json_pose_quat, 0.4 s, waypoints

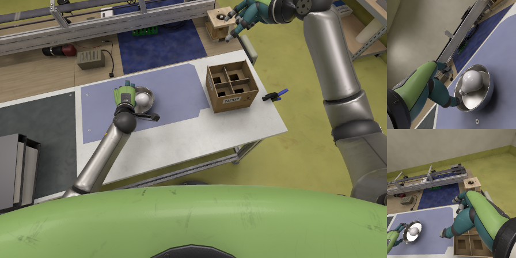R 601 -123 362, 0 72 -70, 99 -8 -9, 59, tips 15 -3 124, 15 97 126, 6 44 74, -10 40 66, -21 39 60. L 535 258 91, 44 29 -85, -89 1 -46, 70, tips 15 -6 124, 24 -92 126, 7 -89 125, -10 -40 62, -22 -40 55. Camera 108 -1 726, 39 -1 -92, -3 -100 0
{"right": {"position": [0.601, -0.123, 0.362], "rotation": [0.292, -0.689, -0.611, -0.259], "gripper": 0.059, "thumb": [0.015, -0.003, 0.124], "index": [0.015, 0.097, 0.126], "middle": [0.006, 0.044, 0.074], "ring": [-0.010, 0.040, 0.066], "little": [-0.021, 0.039, 0.060]}, "left": {"position": [0.535, 0.258, 0.091], "rotation": [0.267, -0.702, 0.658, -0.061], "gripper": 0.070, "thumb": [0.015, -0.006, 0.124], "index": [0.024, -0.092, 0.126], "middle": [0.007, -0.089, 0.125], "ring": [-0.010, -0.040, 0.062], "little": [-0.022, -0.040, 0.055]}}

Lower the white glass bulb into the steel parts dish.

{"right": {"rotation": [0.290, -0.693, -0.607, -0.258], "ring": [-0.010, 0.039, 0.066]}, "left": {"position": [0.506, 0.239, 0.171], "rotation": [0.266, -0.702, 0.658, -0.061], "gripper": 0.075, "thumb": [0.015, -0.002, 0.124], "index": [0.024, -0.093, 0.125], "middle": [0.007, -0.092, 0.125], "ring": [-0.010, -0.040, 0.066], "little": [-0.021, -0.039, 0.060]}}
